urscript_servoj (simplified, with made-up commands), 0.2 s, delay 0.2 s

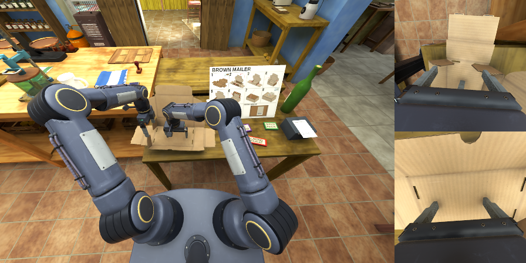R joints -33 74 7 62 -28 59 53, 499 146 15, 1 0 -100, 0 100 0, 110. L joints 17 41 13 83 -31 69 -80, 497 293 94, -17 -1 -99, 99 -1 -17, 109. Torso joints 586. Base. Head 2 54. Camera 43 3 705, 58 2 -81, 4 -100 0
right: servoj([-0.5710, 1.2995, 0.1252, 1.0795, -0.4859, 1.0259, 0.9274])
right: rq_move(1)
left: servoj([0.2894, 0.7083, 0.2338, 1.4489, -0.5473, 1.2022, -1.3955])
left: rq_move(2)
set_torso([0.586])
set_base([0.000, 0.000, 0.0000])
set_head([0.0352, 0.9503])

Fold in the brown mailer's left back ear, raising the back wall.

right: servoj([-0.5729, 1.3284, 0.1142, 1.0708, -0.4922, 1.0300, 0.9302])
right: rq_move(0)
left: servoj([0.3066, 0.7043, 0.2236, 1.5167, -0.5667, 1.1190, -1.3831])
left: rq_move(26)
set_torso([0.584])
set_head([0.0373, 0.9495])
